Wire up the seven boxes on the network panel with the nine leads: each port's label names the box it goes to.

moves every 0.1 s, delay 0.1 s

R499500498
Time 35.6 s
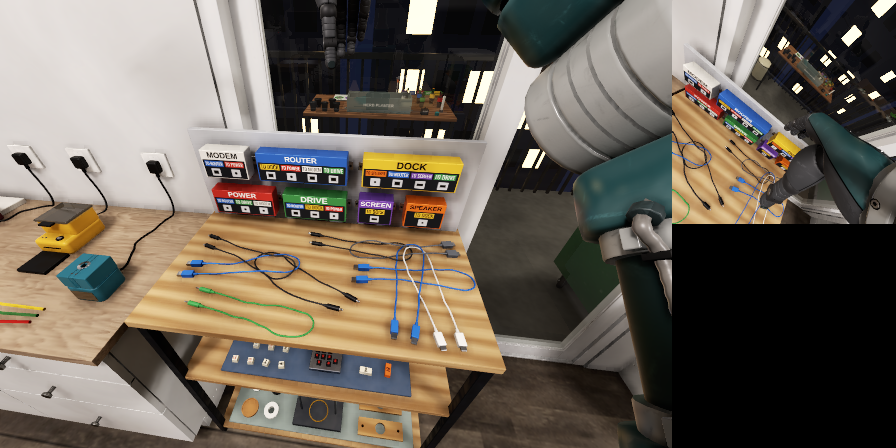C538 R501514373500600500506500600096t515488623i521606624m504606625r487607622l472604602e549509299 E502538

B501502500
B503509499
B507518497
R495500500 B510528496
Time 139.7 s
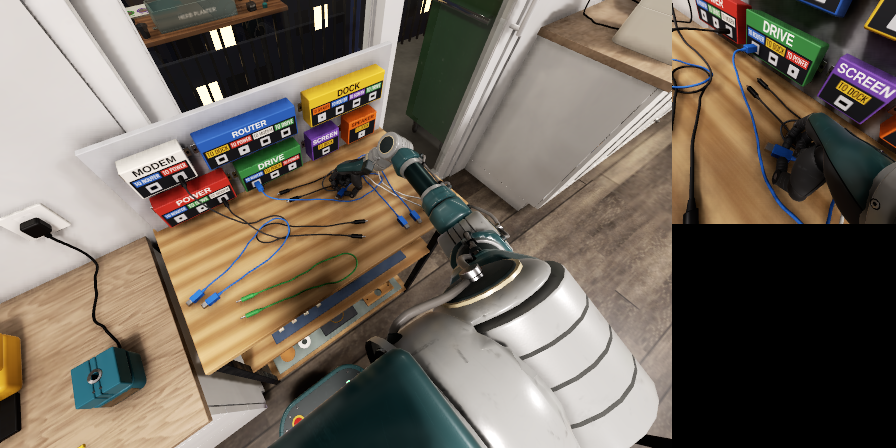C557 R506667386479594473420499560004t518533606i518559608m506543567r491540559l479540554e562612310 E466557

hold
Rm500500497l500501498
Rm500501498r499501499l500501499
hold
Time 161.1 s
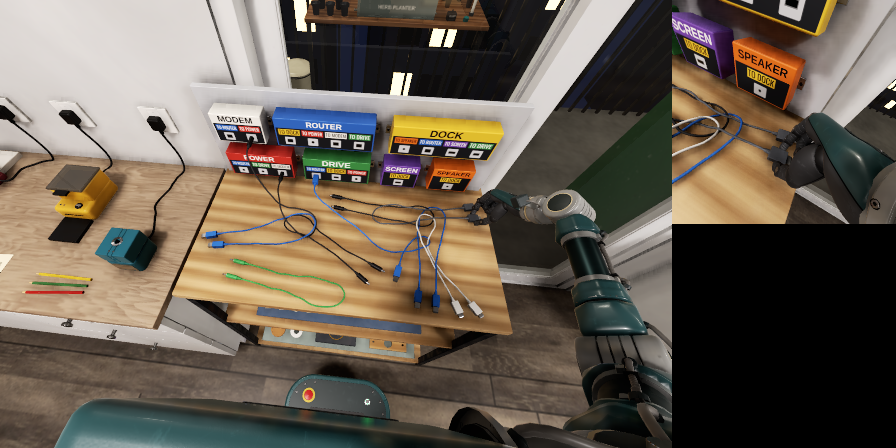C557 R601663359463593500500500600008t515531624i515564625m507544567r490540559l479540553e598608257 E506557

R498483491500501500500
R497481485499506500500
R496482481499512499500m500501499r499501499l500501499
R495486480500516498500t501508498i501493498
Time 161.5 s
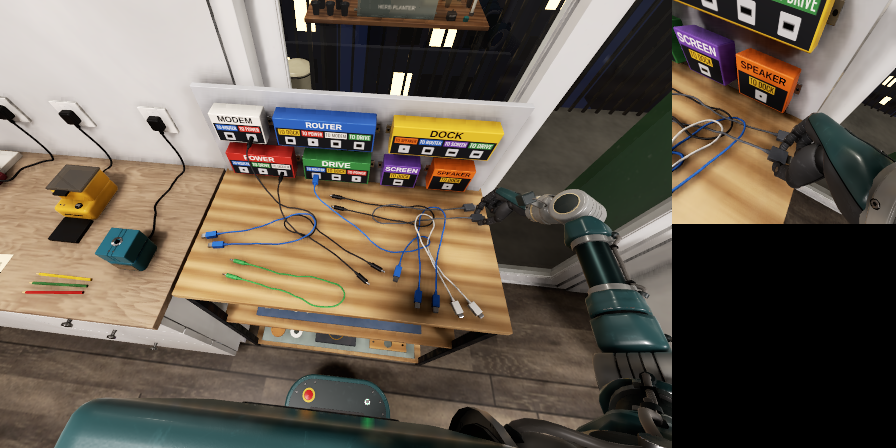C557 R600656354464593503509501600008t515531624i515564625m507544564r490541558l479541552e603606247 E506557

R495489481500517498500t501510498i501491498m500501499
R494492482499518499500t501511497i502489497r500501499
R494493483499519499500t501513496i502487496
R495493482499519499500t501514496i502485496m500500499r500501499
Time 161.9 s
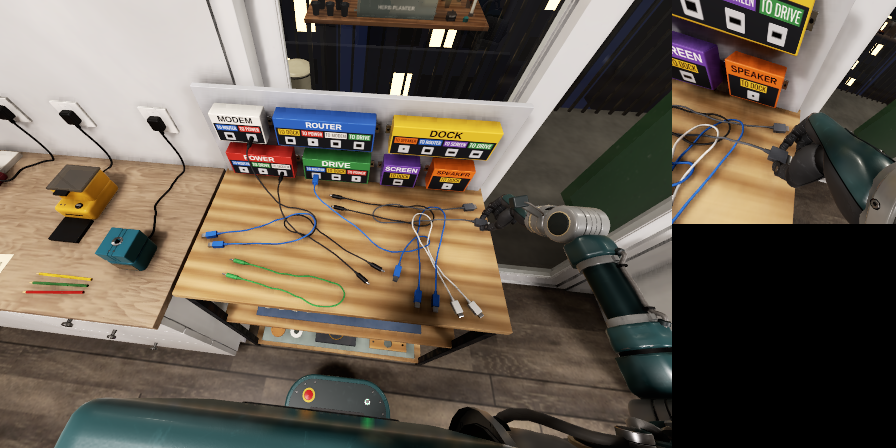C557 R598652347468594512535500594008t515532624i515564625m507545563r490542557l478541551e605605235 E506557

R495494481499518499500t501516495i502484495
R494495482499518499500
R494496482499519498500
R495497481498519498500
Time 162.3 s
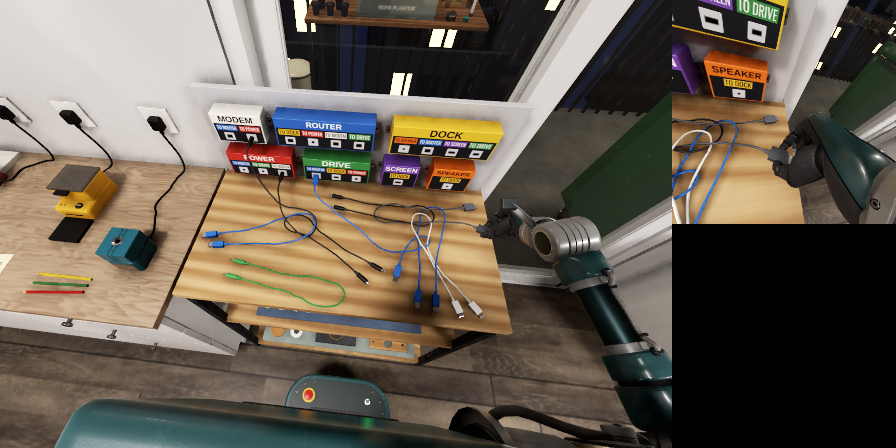C557 R596650339474595519560500580008t515532624i515563625m507545563r490543556l478541551e602609227 E506557

R495497481498519499500
R495498482499518499500
R494500482498518499500
R494501481498518499500
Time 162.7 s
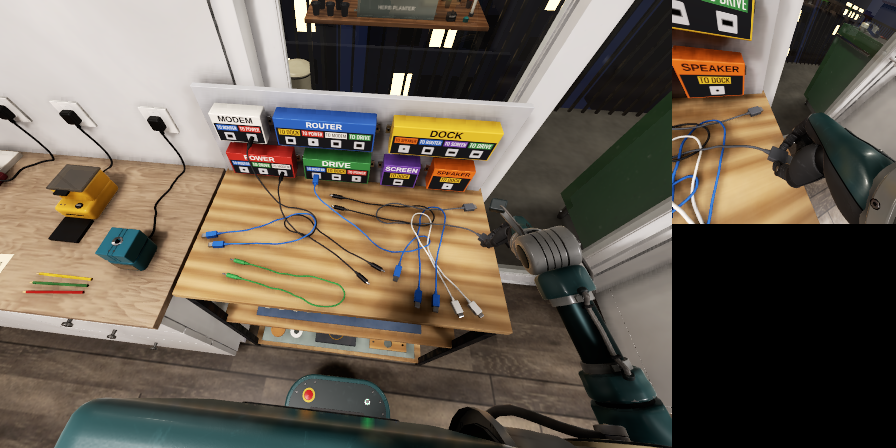C557 R595649332481595523580501561008t515532624i515563625m507545563r490543556l478541551e596615223 E506557

R494502482498518498500
R494505483498518498500t501513496i502487496l500501499
R494507484498518499500t502515495i503485495
R495510487498517499500t502509497i502490497
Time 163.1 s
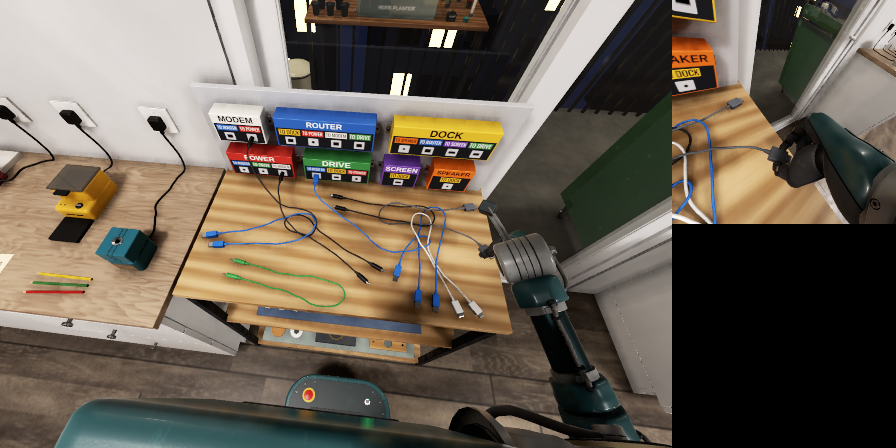C557 R593651325490596525593500536008t515532624i515563625m507545563r490543556l478542551e588622222 E506557

R496512490498515499500t501506498i501493498
R498514494499510500500l500500501
R498516497499505500500m500500501
R498511498i501494498l501499501
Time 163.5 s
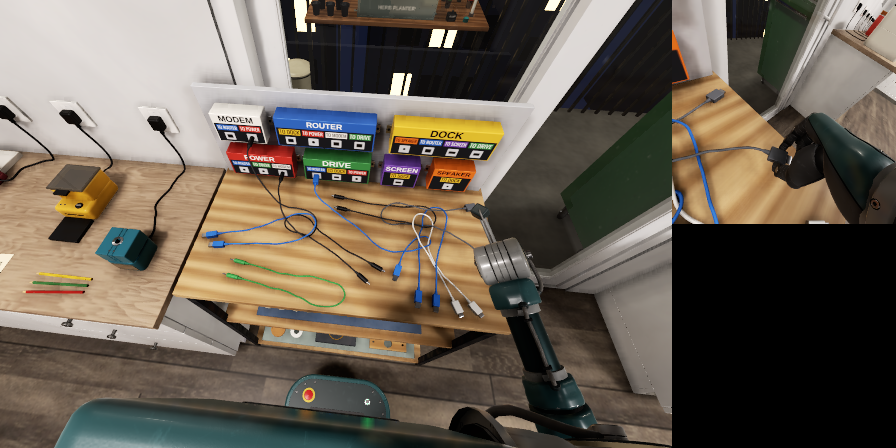C557 R592657322494597525598501521009t515530624i516563625m507545563r490543556l478542551e581626223 E506557

R499503499
hold
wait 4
R500499500
hold
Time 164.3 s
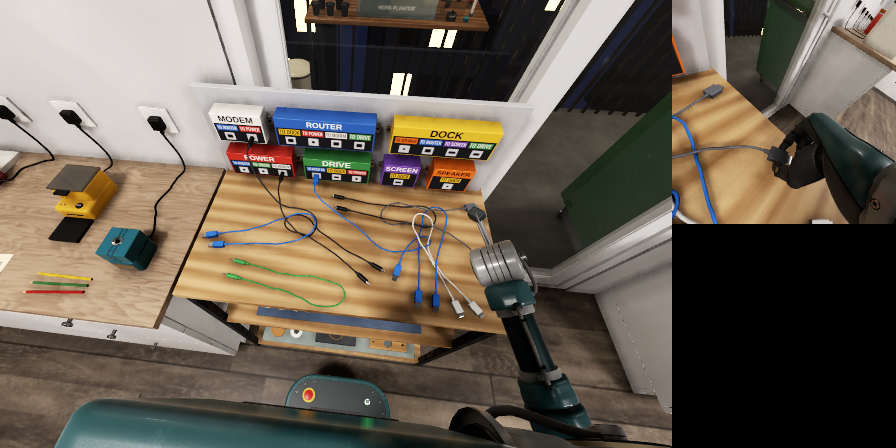C557 R592658322494597524598501521009t515531624i516563625m507545563r490543556l478541552e581626223 E506557

hold
hold
R499501499
R499503499
R499504499
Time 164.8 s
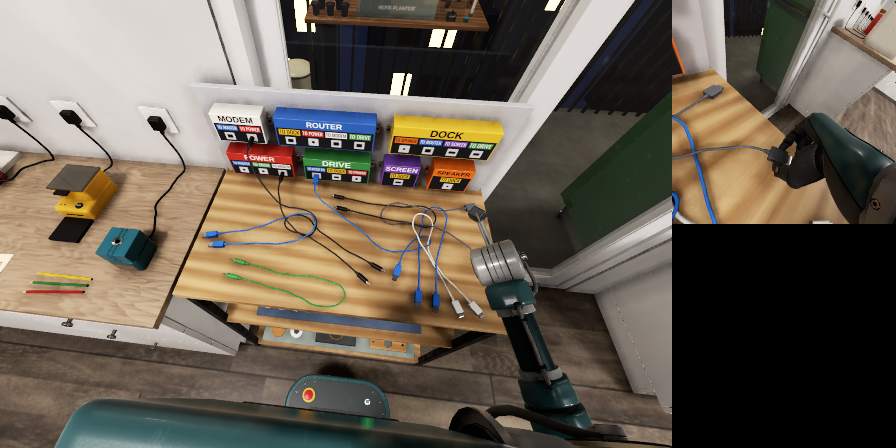C557 R593659322494597524598500521009t515531624i516563625m507545563r490543556l478541552e581626223 E506557

R499505499
R499505499
R499505499
R499504499
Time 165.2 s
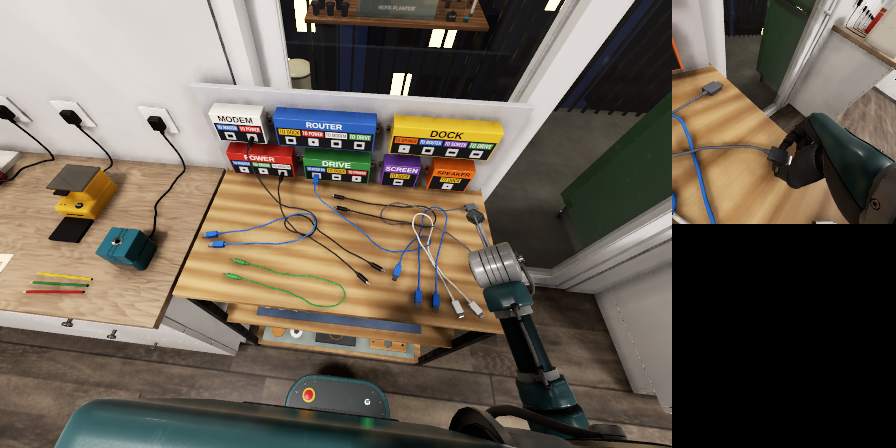C557 R593661322494597524598501521009t515531624i516563625m507545563r490543556l478541552e581626222 E506557

R499503499
R499502499
R499502499
R499502499
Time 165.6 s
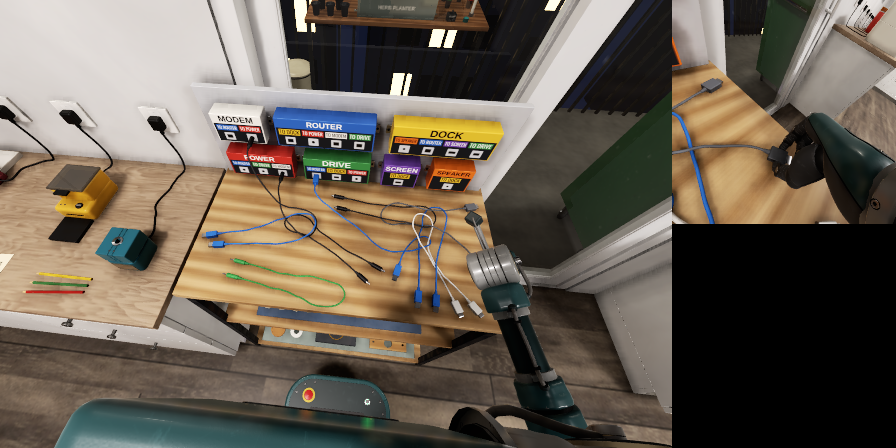C557 R592663322494597524598501521009t515531624i516563625m507545563r490543556l478541552e580626222 E506557

R499499499t502508498i500493498
Rt502509498i501492498
Ri501492498
Rm500500499l500500499
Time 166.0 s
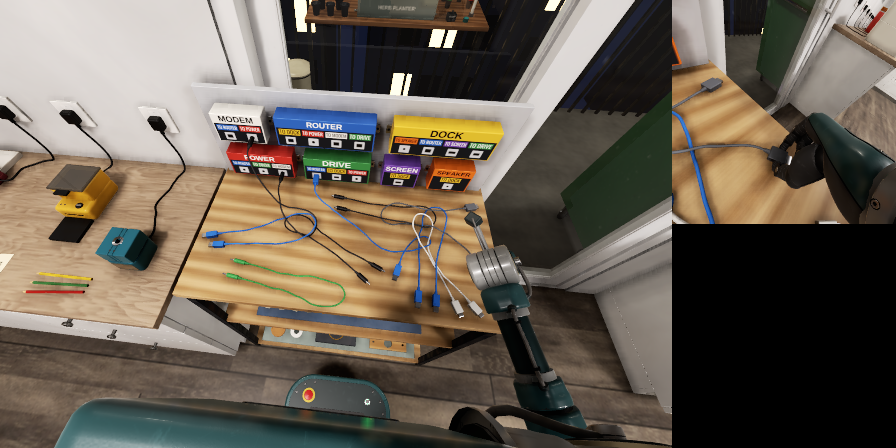C557 R592663322494597524598501521009t516531624i516563625m507545563r490543556l478541552e580626222 E506557

hold
hold
Rt501506499i501494499
Rt500502500i500498500
Rt500499500i500501500
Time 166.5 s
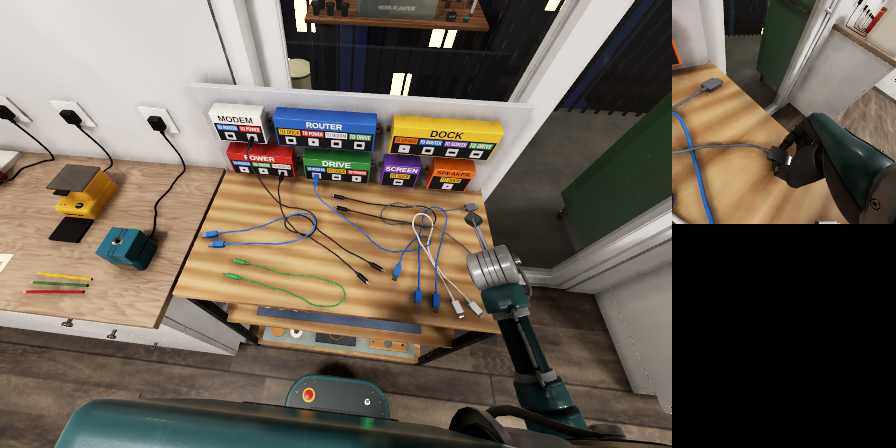C557 R592663322494597524598500521009t516530624i516564625m507545562r490543556l478541551e580626222 E506557

R499500500
Rt500499500i500502500
Rt500498500i500503500
Rt500493500i500507500m500500502r500499502l500500501
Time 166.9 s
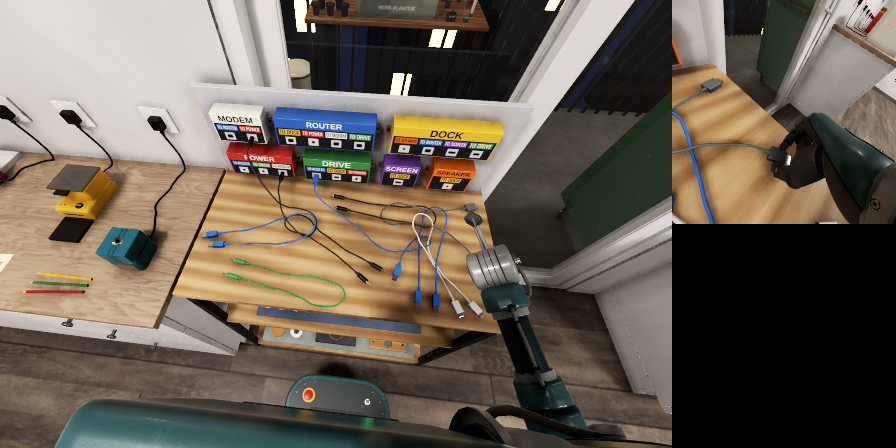C557 R592663322494597524598500521012t515529624i516566625m507545562r490543556l478541551e580626222 E506557

Rt500487500i500512500m500499506r500497503l500499503
Rt500487500i500513500m499499508r500498506l501498506
Rt500490500i499510500m499499507r500500504l500499504
Rt500499500i499507500m500500505r500500503l500500502
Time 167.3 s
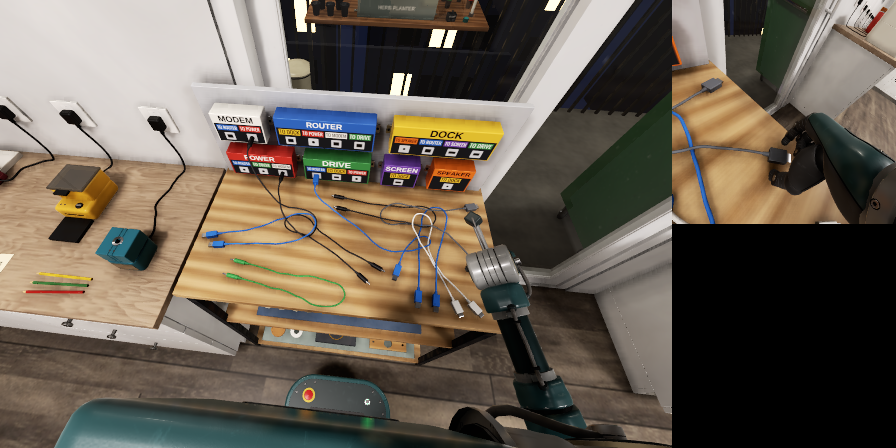C557 R592663322494597524598500521031t515515624i516579625m506543570r490540562l478540556e580626222 E506557

Rt500502500m500500503r500500502l500500502
Rt500503500i500502500m500500502r500500502
Ri499500500r500500502
Ri500499500r500500502l501500502
Ri500498500r500500502
Ri500497500
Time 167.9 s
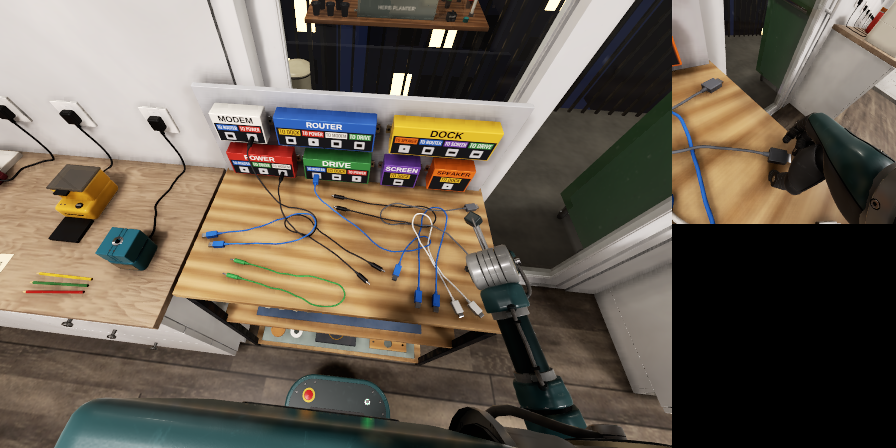C557 R593663322494597524598500521030t515517624i515581625m506543574r490540565l479539559e580626222 E506557

Ri500496501
hold
Ri500496500
Ri500496500
Ri500496500
hold
Ri500496499
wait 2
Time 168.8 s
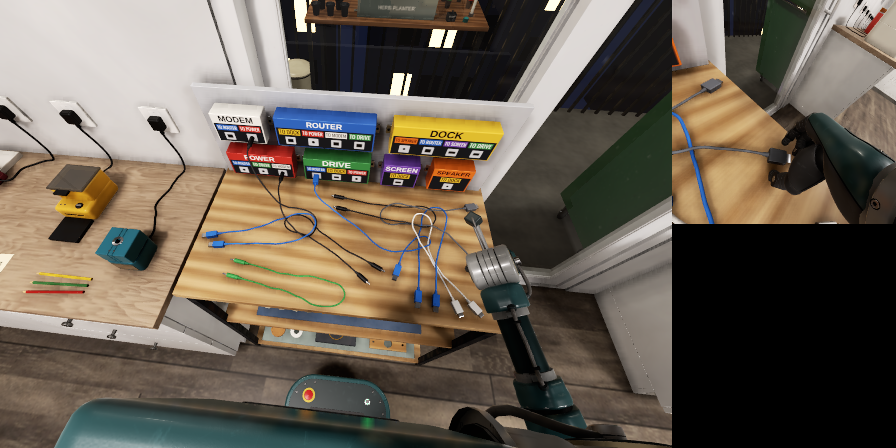C557 R593663322495597524598500521027t515517624i515575625m506543574r490541566l479540559e580626222 E506557

R499498499i500499500
R499491497
R501484495i500501500
R502484491
R502488489
